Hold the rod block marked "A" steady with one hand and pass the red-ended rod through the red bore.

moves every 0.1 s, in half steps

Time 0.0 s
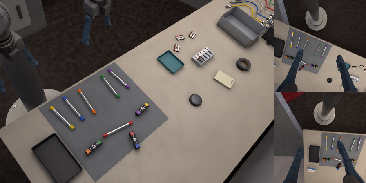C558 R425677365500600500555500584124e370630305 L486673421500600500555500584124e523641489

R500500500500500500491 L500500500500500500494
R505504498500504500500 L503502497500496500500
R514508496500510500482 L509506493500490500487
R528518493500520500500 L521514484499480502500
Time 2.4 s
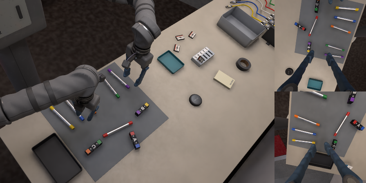C558 R483716349499600500590501457031e406657318 L527701387497599489425505566047e525663474

R573560479499550497500e545550539 L551534459496450501494e495534466
R571568480499550497500 L551534459496450501500
R571574480499550497500 L551536459497448503500
R571576480499550497500 L551536457497448503500
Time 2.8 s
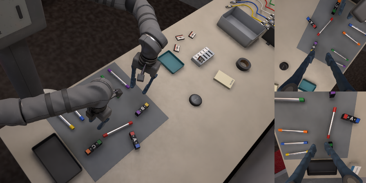C558 R495727346499600500574501433031e414664325 L536707380499599487409505542041e525668468

R572576481499550497500 L551538457497450503500e494516464
R565568483499546497500 L551542457497450501500e495510466
R554558485499538497500 L551546459497450501500e493512466
R538540488499526497500 L551548459496450501500e493512466
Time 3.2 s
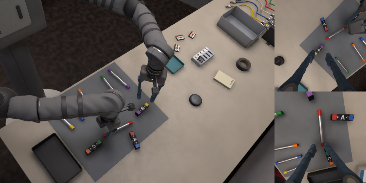C558 R505738343499600501555501417031e422671336 L544714373501599486401503514041e524670461

R524524493499516497500 L551552459496450501500e492514463
L551554459495450502500e489516460
L551556459495448502500e486518455
L549554458497450503500e485512452
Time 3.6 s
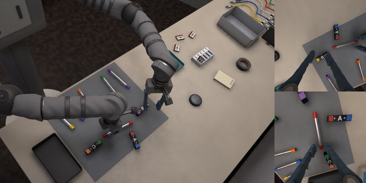C558 R507740343500600500551500414031e424672339 L553723366504599484401501485041e522673454

L548552460497452501500e484512450
L542544466498460499500
L533534473498470499500
L521520484498480499500
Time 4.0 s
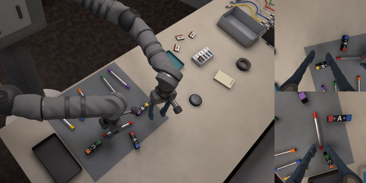C558 R508740343500600500551500414031e424672339 L560730361506599485407500463041e519674446

L510510491
hold
hold
L501500498
hold
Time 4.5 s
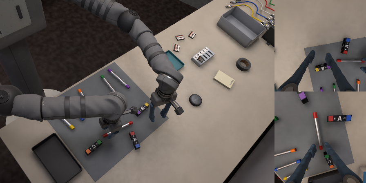C558 R507740343500600500551500414031e424672339 L561731360507599484408500461041e519675445

hold
hold
R501512498
R501522498499500502500
R501536498
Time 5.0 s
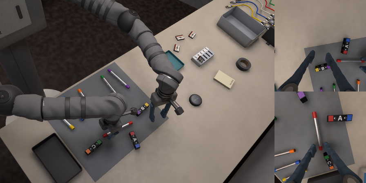C558 R508742343500600500551500414031e424673339 L561730360507599484408500461041e519675444

R500542500
R500538500
R500526500
hold
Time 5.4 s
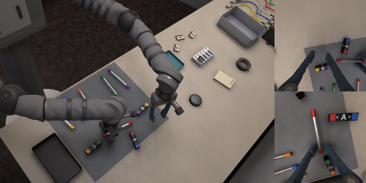C558 R508748343499600500551500414031e425676341 L561730360507599484408500461041e519675444

R500506500
hold
R500502500500500500469
hold
hold
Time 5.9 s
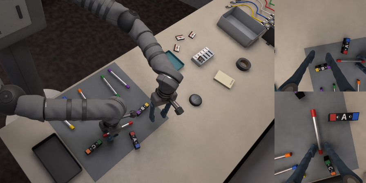C558 R508748343500600500551500414025e425676341 L561730360507599484408500461041e519675444

hold
R500500500
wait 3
R498492499 L491502488
R494482498497500497500 L481502476e496490488
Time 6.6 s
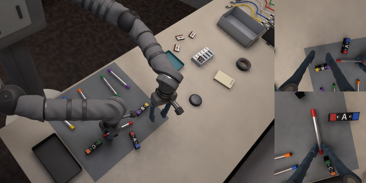C558 R508748343499600500551500414013e425676341 L560731360507599484408500461041e518675444

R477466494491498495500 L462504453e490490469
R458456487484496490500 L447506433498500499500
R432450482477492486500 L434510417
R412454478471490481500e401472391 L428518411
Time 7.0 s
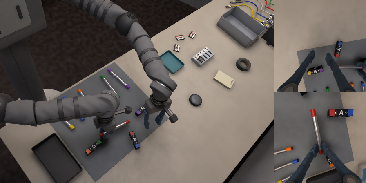C558 R502742341505600492552490415013e417674330 L553732350507598484408500461041e516674437

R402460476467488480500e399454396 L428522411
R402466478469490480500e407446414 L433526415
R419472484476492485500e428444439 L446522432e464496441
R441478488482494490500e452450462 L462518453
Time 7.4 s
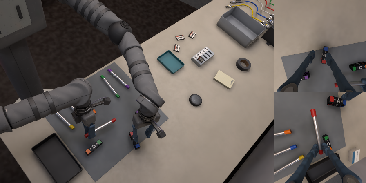C558 R487736337518595475555469422013e401667315 L542736336506598484408500461041e509675425

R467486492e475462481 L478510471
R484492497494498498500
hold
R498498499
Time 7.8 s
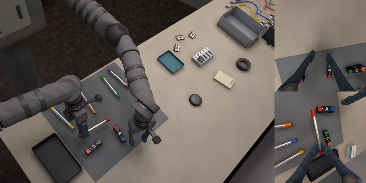C558 R483734336521593471555464425013e398662312 L539737333507598484408500461041e507674422

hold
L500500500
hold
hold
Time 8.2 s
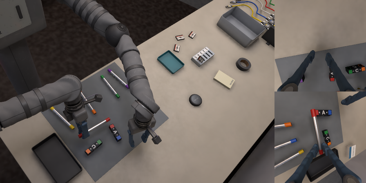C558 R482734336521593470555464425013e398662312 L539737333507598484408500461041e507674422

hold
L488498504502496501500
L473496510506494502500
L447494517511490504500
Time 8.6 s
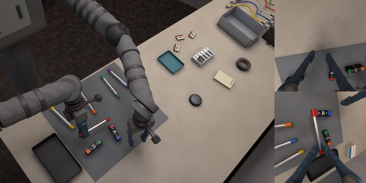C558 R483734336521593470555464425013e398662312 L538737333507599485409500459041e507674423

L427494525516486508500
L413498531518482509500
L410502532519482511500
L424506528516484508500
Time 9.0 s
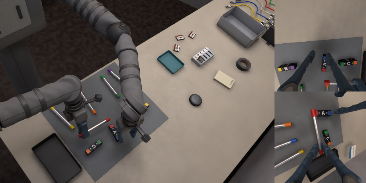C558 R482734336521593471555464425013e398662312 L525736337504600494413500451041e508674424

L442508520513488507500
L466506511509492505500
hold
hold
